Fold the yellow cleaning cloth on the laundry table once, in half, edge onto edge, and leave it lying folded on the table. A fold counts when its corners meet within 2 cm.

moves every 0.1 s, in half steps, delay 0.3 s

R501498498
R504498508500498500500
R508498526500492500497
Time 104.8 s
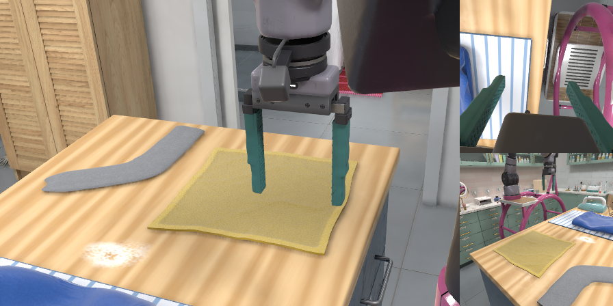C527 R514586388500600500592500460080e585464357

R513500545500488500500
R519500557500484500494
R524500574500480500500
R527498586500476500497
R531498594500474500500
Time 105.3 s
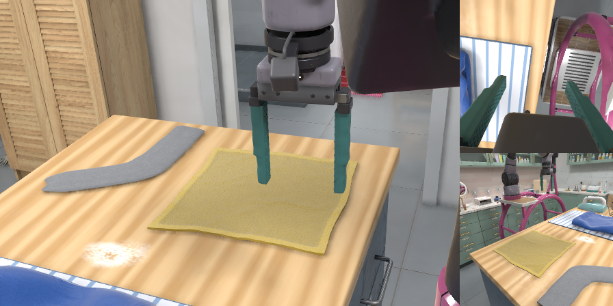C527 R516586396500600500594500467074e585464359

R533500595500474500497
R532502597503474500500
R532502597503474500500
R529502590500474500500
R527504583500476500497
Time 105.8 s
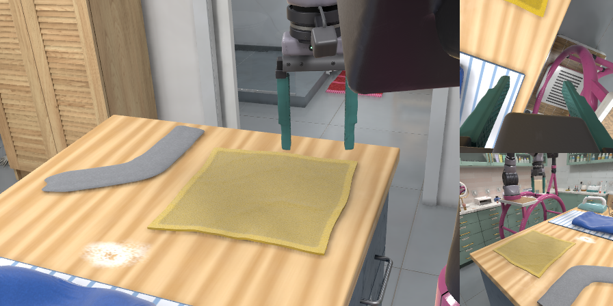C527 R524586420500600499599500489068e586466370

R521504569500480500500
R517502553502486501500
R512502534503490500500
R505500514
R502498501500500500500
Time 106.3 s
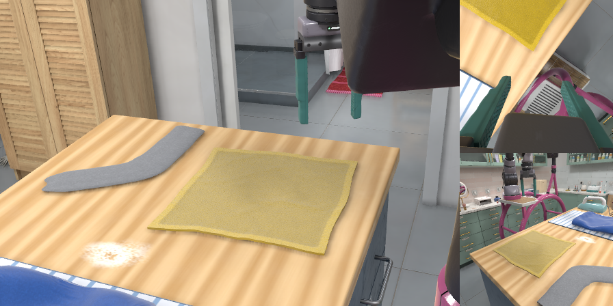C527 R531588443500600499599500511065e586471382

hold
hold
hold
hold
R499498494
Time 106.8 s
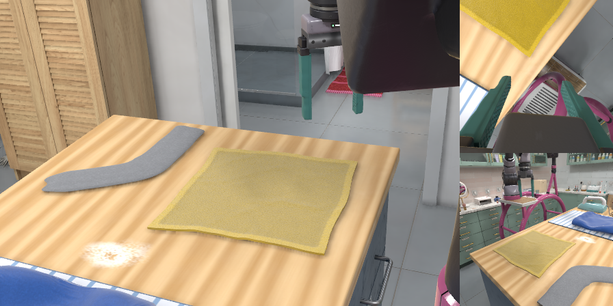C527 R532588446500600500599500514065e587472385

hold
hold
hold
R507504520500494500497
R514510544500488500496
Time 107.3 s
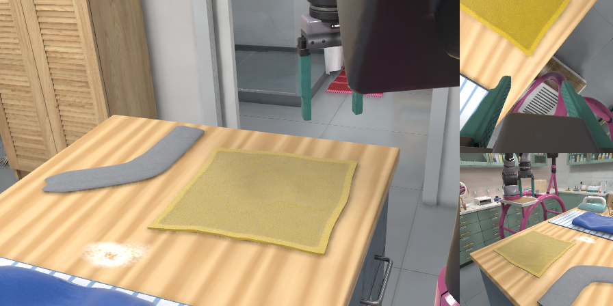C527 R532588446500600500599500514065e587472385

R520520563500484500500
R523524573500480500500
R527532583500476500497
R529538590502476501494
R530542593502476501500e497548566
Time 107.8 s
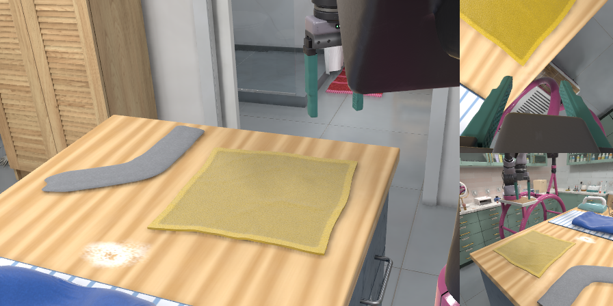C527 R536591456500600499597500523061e586475391

R529546590503474500500
R527550586503474500500
R529554585502474501495
R527560581500474500500
R525566577500474500497
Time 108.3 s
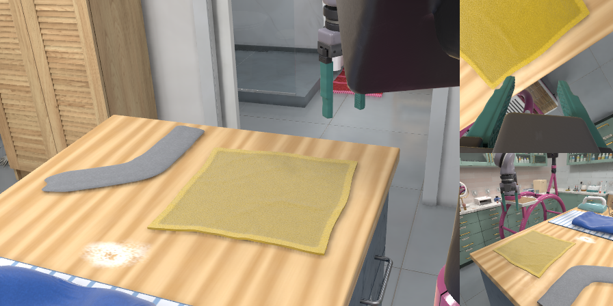C527 R543603481500600500589500546055e586487408

R522572570502476501500
R522572564502476501500
R517568553503478500500
R514562544503482500497
R510548530502486501500
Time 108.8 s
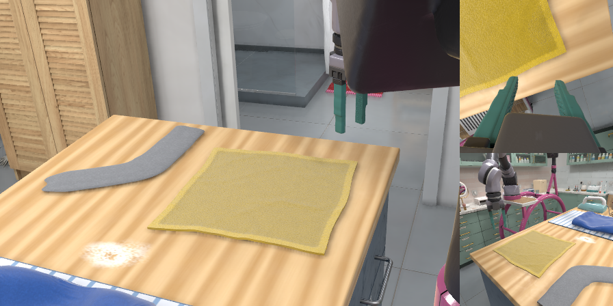C527 R550622503500600499576501566047e589507427

R507534520500490500500
R503516510500494500500
R500504500
hold
hold
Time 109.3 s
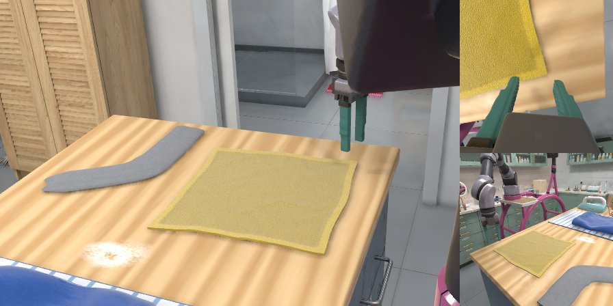C527 R553636512500600499565500576044e590523437

hold
hold
R501512498
R500530500
R502540501
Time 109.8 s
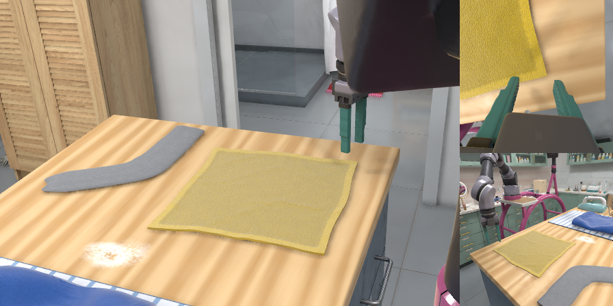C527 R553636512500600499565500576044e590524437

R501538498
R501532498
R501522498
R500510497
hold
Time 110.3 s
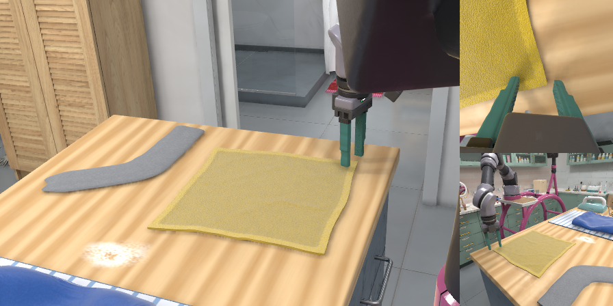C527 R554645513500600499565500576044e590529439

hold
R499502494503500500489
R498502493503500500478
R493502490500500500500
R493502487498500499467
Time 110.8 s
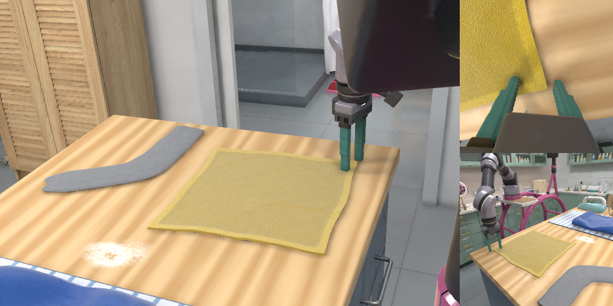C527 R554647513500600500565500576044e589531440

R491502486
R494502488501500498490
R493502487500500500495
R493502487500500500495
R494502491
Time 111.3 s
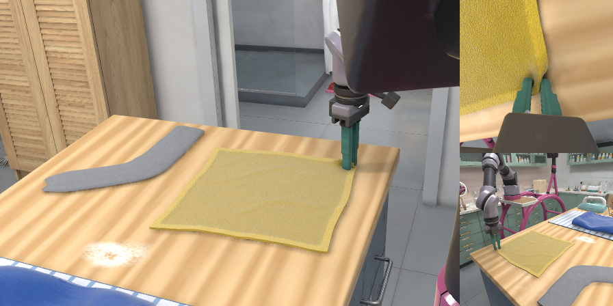C527 R552647511500600500565500576010e588530439

hold
hold
R498486493500500500490
R497468490500498500500
R495448486507494498500
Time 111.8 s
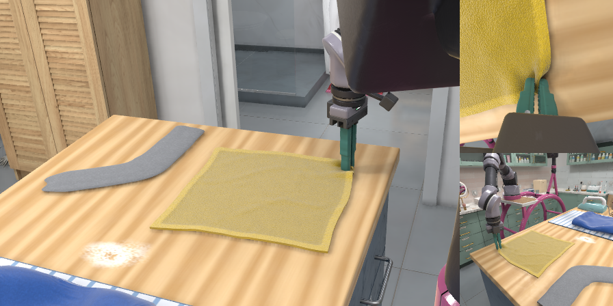C527 R551647509500600500565500576005e587528438

R494436478512490494500
R488428466516486492500
R485428453517484491500
R479434441517484491500
R478442433517484491500
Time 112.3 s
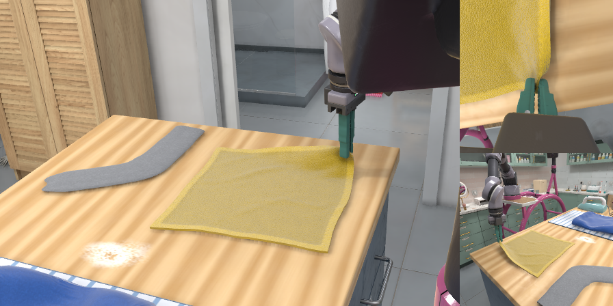C527 R549636506502600506561494579004e587519433

R477454427517484491500
R474462422517484491500
R472474421519484492500
R472484418519484492500
R472496418518482489500
